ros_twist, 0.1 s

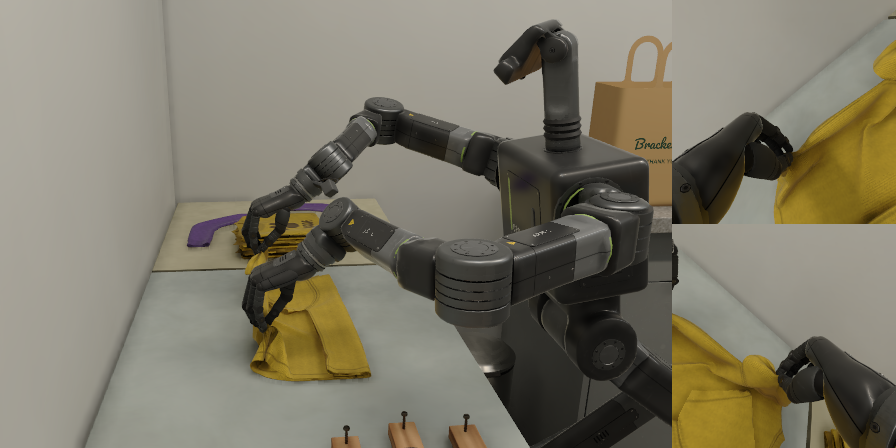R 598 -144 112, 21 0 -98, 97 12 21, 0, tips 15 49 120, 20 57 126, 4 57 125, -13 51 122, -28 53 109. L 597 96 70, 17 0 -99, -98 4 -17, 0, tips 16 -44 123, 22 -56 125, 4 -53 124, -13 -51 122, -28 -52 110. Base. Camera 607 1147 587, -12 -94 -31, -99 12 1

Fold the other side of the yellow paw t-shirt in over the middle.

right_twist: {linear: {x: -0.059, y: -0.003, z: -0.038}, angular: {x: 0.08, y: -0.17, z: -0.09}}
right_gripper: {position: 0.000}
right_thumb: {thumb_x: 0.000, thumb_y: 0.000, thumb_z: 0.000}
right_index: {index_x: 0.000, index_y: 0.000, index_z: 0.000}
right_middle: {middle_x: 0.000, middle_y: 0.000, middle_z: 0.000}
right_ring: {ring_x: 0.000, ring_y: 0.000, ring_z: 0.000}
right_little: {little_x: 0.000, little_y: 0.000, little_z: 0.000}
left_twist: {linear: {x: -0.043, y: -0.006, z: -0.008}, angular: {x: 0.01, y: -0.33, z: -0.05}}
left_gripper: {position: 0.001}
left_thumb: {thumb_x: 0.000, thumb_y: 0.000, thumb_z: 0.000}
left_index: {index_x: 0.000, index_y: 0.000, index_z: 0.000}
left_middle: {middle_x: 0.000, middle_y: 0.000, middle_z: 0.000}
left_ring: {ring_x: 0.000, ring_y: 0.000, ring_z: 0.000}
left_little: {little_x: 0.000, little_y: 0.000, little_z: 0.000}
cmd_vel: {linear: {x: 0.000, y: 0.000}, angular: {z: 0.00}}
